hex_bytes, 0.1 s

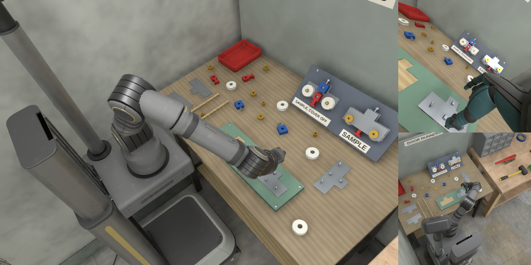R 78 809 497, -10 98 14, 82 0 58, 47, tips 13 -2 105, 13 79 106, 5 36 62. Base. Camera 891, -13 77 62, 99 17 0

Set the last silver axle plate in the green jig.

7FE8138078008008006AF8008008008008008008008008007C47FF800
